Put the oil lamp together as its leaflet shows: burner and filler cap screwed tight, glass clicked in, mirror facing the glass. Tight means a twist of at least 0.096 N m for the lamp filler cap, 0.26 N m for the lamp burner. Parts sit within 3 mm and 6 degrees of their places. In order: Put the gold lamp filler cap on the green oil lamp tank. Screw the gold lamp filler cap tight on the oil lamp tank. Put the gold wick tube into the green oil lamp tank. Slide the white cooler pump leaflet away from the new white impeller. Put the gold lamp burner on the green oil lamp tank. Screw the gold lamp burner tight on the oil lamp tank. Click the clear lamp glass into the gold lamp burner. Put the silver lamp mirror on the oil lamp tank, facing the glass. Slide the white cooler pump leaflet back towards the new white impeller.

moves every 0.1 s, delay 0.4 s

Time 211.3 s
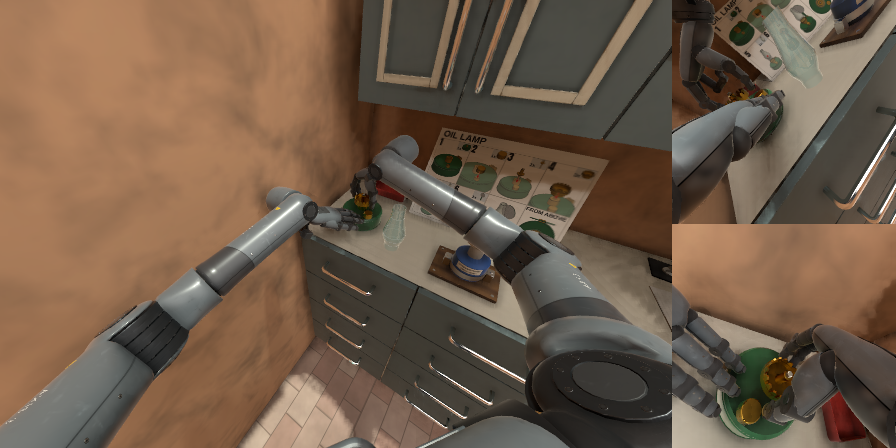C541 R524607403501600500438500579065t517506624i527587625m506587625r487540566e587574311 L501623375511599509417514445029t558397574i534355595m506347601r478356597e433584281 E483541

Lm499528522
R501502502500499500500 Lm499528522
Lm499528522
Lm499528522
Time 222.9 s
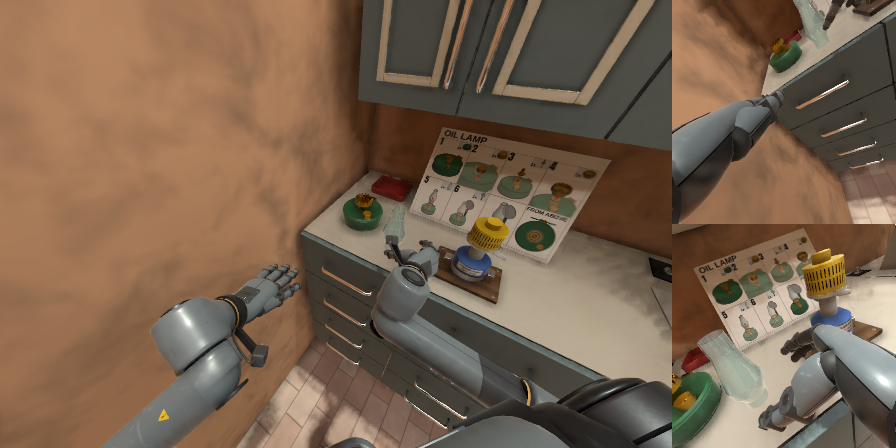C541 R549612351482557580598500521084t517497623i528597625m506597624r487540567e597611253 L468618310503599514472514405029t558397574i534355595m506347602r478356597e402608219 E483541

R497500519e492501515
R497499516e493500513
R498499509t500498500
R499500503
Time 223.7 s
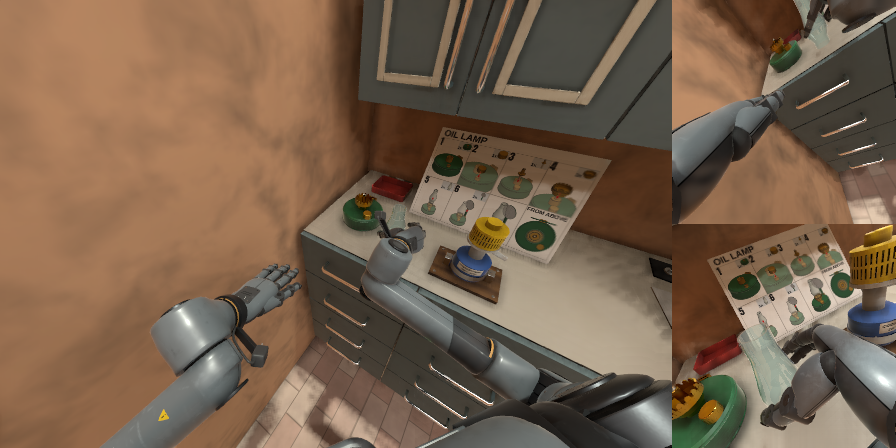C541 R546612369482557580598500521078t517499623i528594625m506594624r487540567e591612266 L468618310503599514472514405029t558397574i534355595m506347602r478356597e403608218 E483541

R501500502t500513500i499489500m500488500
Rt500506500i499489500m500494500
R500500500t500498500i500496500m500500501
Rt500501500i500501500m500499500
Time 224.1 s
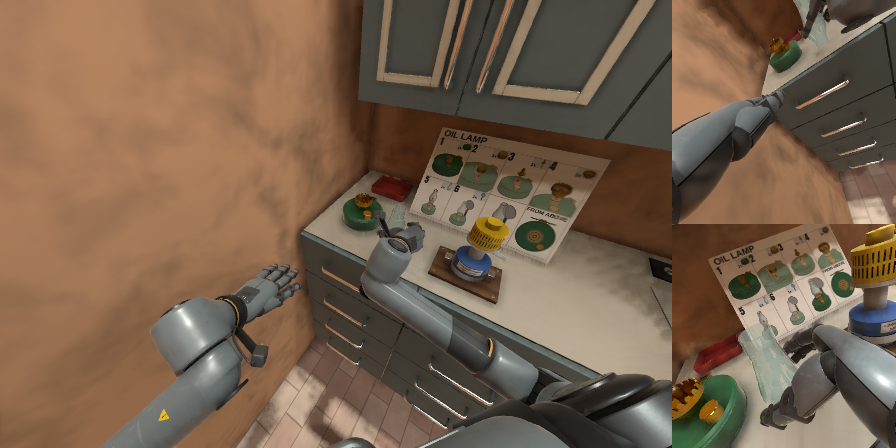C541 R546612369482557580598500521075t517501623i528593625m506593624r487540567e591612266 L468618310503599514472514405029t558397574i534355595m506347602r478356597e403608219 E483541

Rt501512500i500498500m500494499r500500499
Rt501522498i499492499m500489498r500500497
Rt502528496i499488498m500486497
Rt501526496i499489499r500500497
Rt501527496i499487499m500484497r500500497
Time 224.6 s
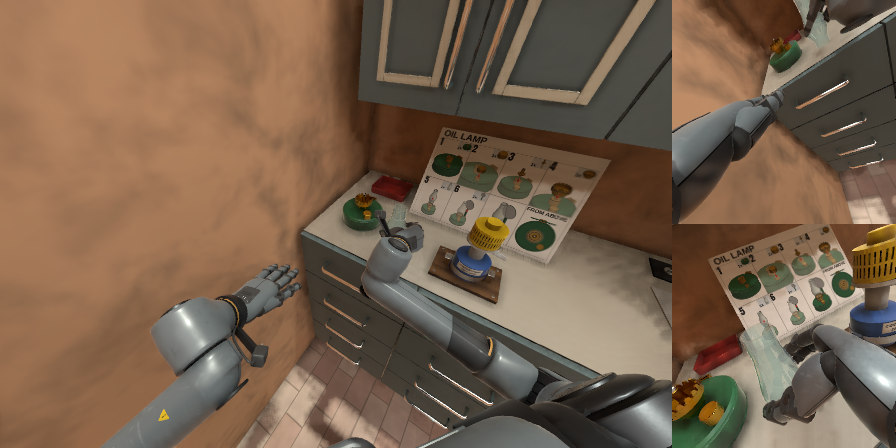C541 R546612370482557580598500521062t517506623i527584625m506586625r487540567e591612267 L468618310503599514472514405029t558397574i534355595m506347602r478356597e403608219 E483541

Rt501526496i499488499r500500497
R500498500t501524497i499489499m500485498r500500497
R500489500t501522497i499491499m500487498r500500497
R499477501t501521497
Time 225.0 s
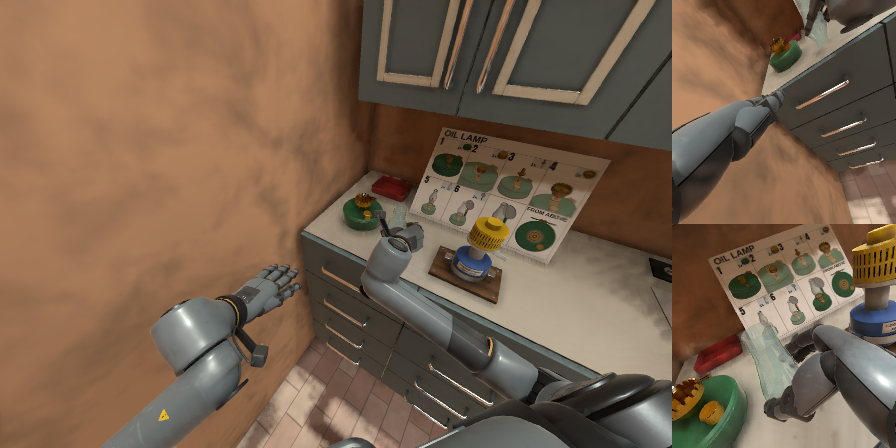C541 R546612370482557580598500521057t517510623i527582624m506585624r487540564e591612267 L468618310503599514472514405029t558397574i534355595m506347602r478356597e403608219 E483541

R498472504500498499500t502519498i499492499m500488498r500501498e499496514
R495472509500496499500r500501498e500494517
R490473518500491500500t502518498e499492520
R485472527500486501500i500493499r500501499e499489523
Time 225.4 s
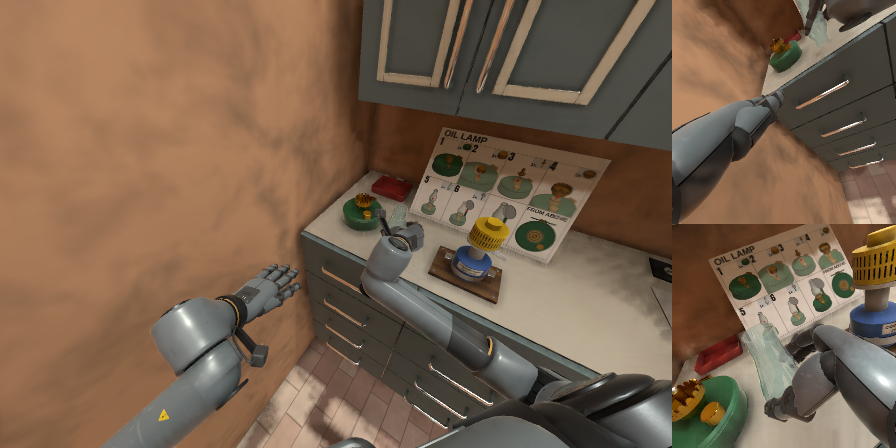C541 R546610370482557580598501521057t516510624i527582625m506585625r487540560e590612267 L468618310503599514472514405029t558397574i534355595m506347602r478356597e402608219 E483541

R481469534499482500500e499486528
R478466537499480500500e498483531
R477467537498479499500e497481531
R478472535498480499500e496480529
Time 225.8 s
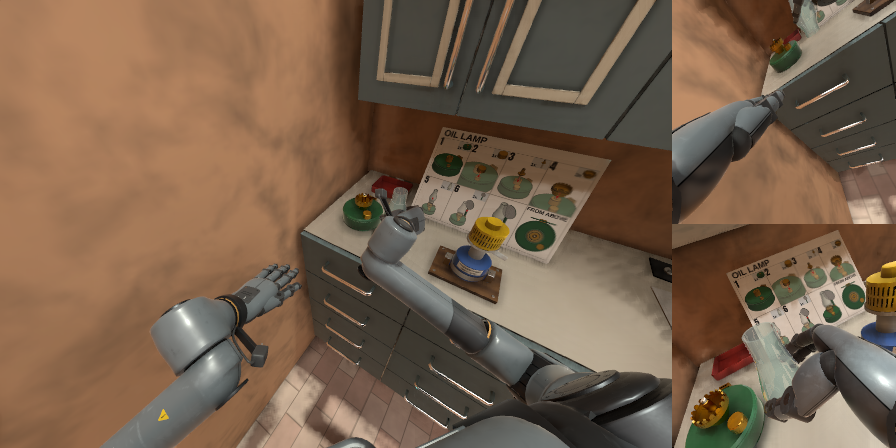C541 R544599374477558578596500528057t516510624i527582624m506585624r487541557e590610274 L468618310503599514472514405029t558397574i534355595m506347602r478356597e403608219 E483541

R481482531500483500500e497484521
R484493527501485501500
R488501522502489501500
R491503516502493502500
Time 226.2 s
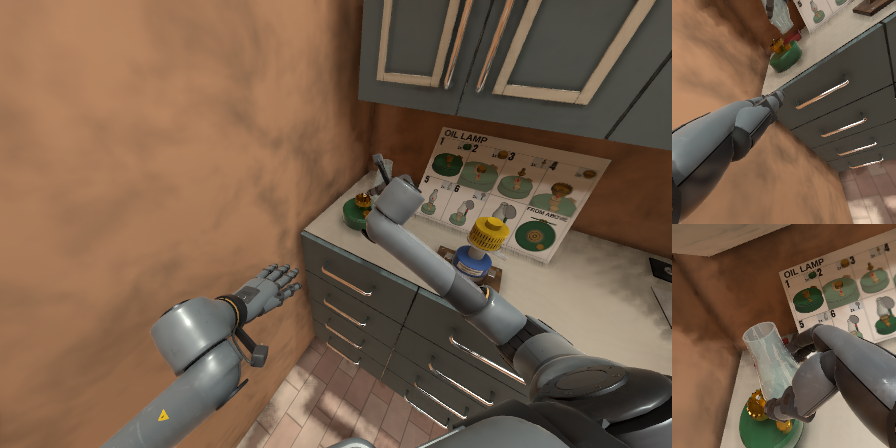C541 R534586388456559568584501554057t516510623i527582624m506585624r487542557e588603287 L468618310503599514472514405029t558397574i534355595m506347602r478356597e403608219 E483541

R494503508502496502500
R498501502
hold
hold
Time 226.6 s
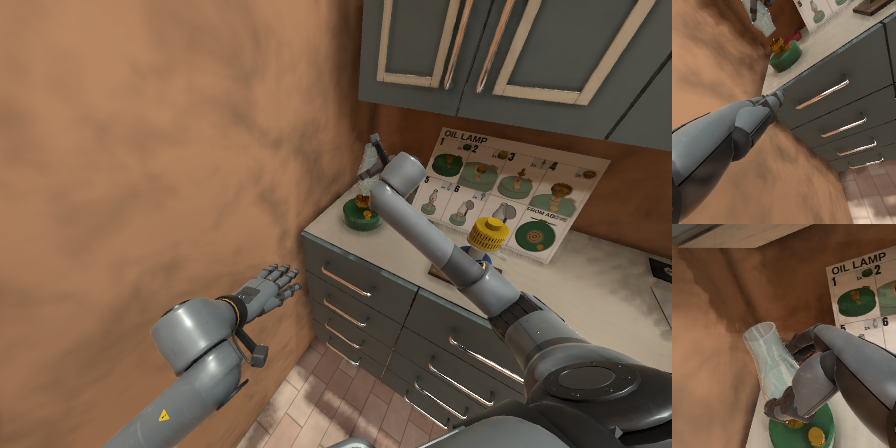C541 R526581400443559557571500571057t516510623i527582624m506585624r487542557e587598294 L468618310503599514472514405029t558397574i534355595m506347602r478356597e403608218 E483541

R502508501499500498500
R503516502498501497500
R503518501
R501516499
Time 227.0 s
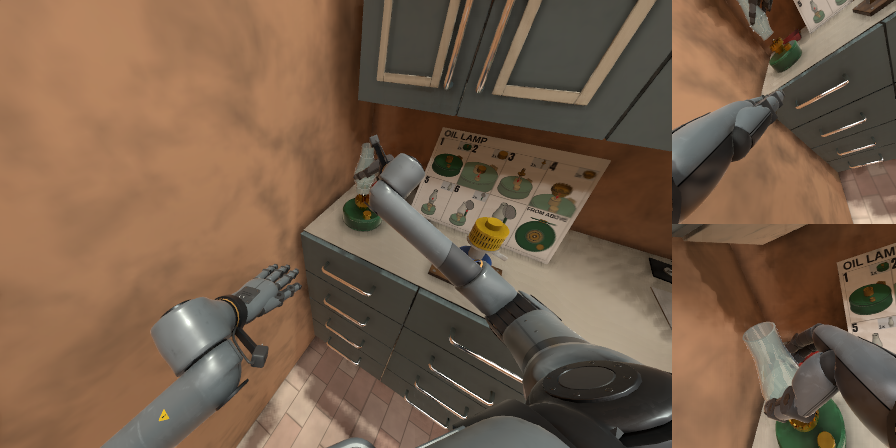C541 R524582402440557556568500573057t516510623i527582624m506585624r487542557e586598294 L468618310503599514472514405029t558397574i534355595m506347602r478356597e403608219 E483541

R500511499
R499506500
R500504500
R500504500
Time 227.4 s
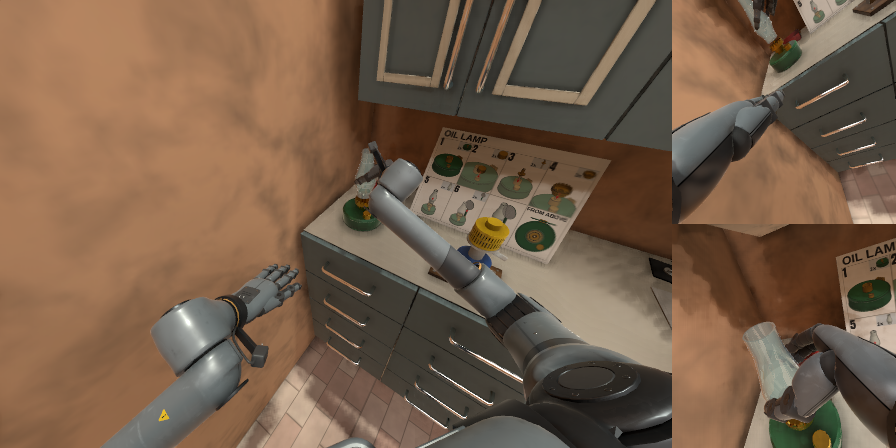C541 R525587402442559555569500573057t516510623i527582624m506585624r487542557e586599293 L468618310503599514472514405029t558397574i534355595m506347602r478356597e403608218 E483541

R501504501
R501503501
R500502500
hold
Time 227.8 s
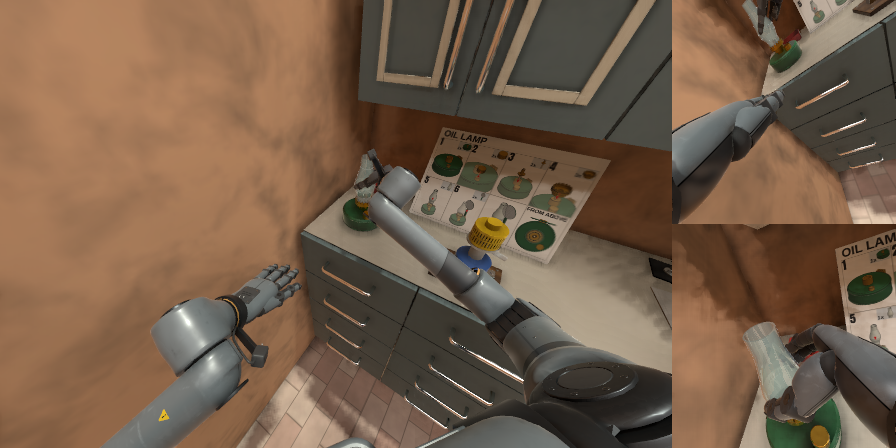C541 R525591402442559555569500573057t516510623i527582624m506585624r487542557e586601292 L468618310503599514472514405029t558397574i534355595m506347602r478356597e403608218 E483541

R500500500
hold
hold
R500501500
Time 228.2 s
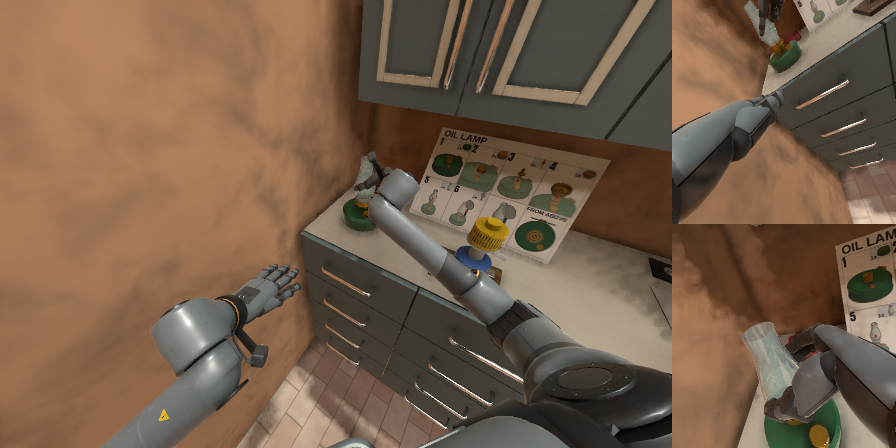C541 R525592403442559555569500573057t517510623i527582624m506585624r487542557e586601291 L468618310503599514472514405029t558397574i534355595m506347602r478356597e403608219 E483541

R500502500e503498500
R500503500
R500504500
R500505500t500520498i500492500r500501499
R500505500
hold
